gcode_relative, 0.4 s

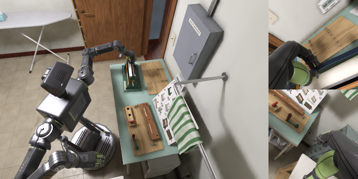R 340 -257 292, 1 0 -100, 82 57 1, 96, tips 15 -12 123, 21 106 124, 4 106 125, -13 107 122, -28 104 102. L 258 595 216, 6 2 -100, -88 -48 -6, 7, tips 14 -35 124, 24 -56 125, 6 -58 125, -10 -43 56, -22 -41 51. Base. Camera 595 -357 1212, -17 56 -81, 94 34 3

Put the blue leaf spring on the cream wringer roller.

T2 G91 G1 X0.7 Y0.1 Z-11.1 A2.4 B1.3 C0.0 S0.0
